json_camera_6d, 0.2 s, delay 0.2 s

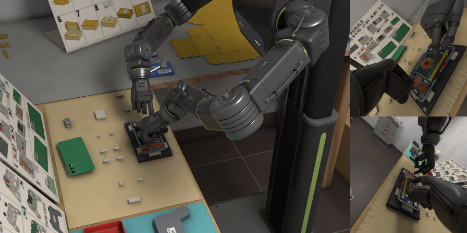R -88 -3 1717, 2 87 49, 12 49 -86, 0, tips 28 66 80, 25 93 102, 5 34 54, -8 32 50, -18 32 46. L -66 71 1603, 0 79 61, 100 3 -4, 0, tips 18 -37 67, 15 -39 104, 5 -37 63, -9 -33 56, -19 -32 50. Base. Camera 1084, 0 -79 -61
{"right": {"position": [-0.088, -0.003, 1.717], "rotation": [0.992, -0.076, 0.097, 0.121, 0.489, -0.864], "gripper": 0.000, "thumb": [0.028, 0.066, 0.080], "index": [0.025, 0.093, 0.102], "middle": [0.005, 0.034, 0.054], "ring": [-0.008, 0.032, 0.050], "little": [-0.018, 0.032, 0.046]}, "left": {"position": [-0.066, 0.071, 1.603], "rotation": [0.050, -0.610, 0.791, 0.999, 0.030, -0.039], "gripper": 0.000, "thumb": [0.018, -0.037, 0.067], "index": [0.015, -0.039, 0.104], "middle": [0.005, -0.037, 0.063], "ring": [-0.009, -0.033, 0.056], "little": [-0.019, -0.032, 0.050]}, "base": [0.000, 0.000, 0.000]}

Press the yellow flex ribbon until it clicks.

{"right": {"position": [-0.085, 0.008, 1.723], "rotation": [0.992, -0.076, 0.096, 0.121, 0.489, -0.864], "gripper": 0.000, "thumb": [0.028, 0.066, 0.079], "index": [0.024, 0.093, 0.102], "middle": [0.004, 0.034, 0.054], "ring": [-0.008, 0.032, 0.049], "little": [-0.019, 0.031, 0.047]}, "left": {"position": [-0.066, 0.071, 1.604], "rotation": [0.050, -0.609, 0.792, 0.999, 0.030, -0.039], "gripper": 0.000, "thumb": [0.018, -0.037, 0.067], "index": [0.015, -0.040, 0.104], "middle": [0.005, -0.036, 0.063], "ring": [-0.009, -0.033, 0.056], "little": [-0.019, -0.032, 0.050]}, "base": [0.000, 0.000, 0.000]}
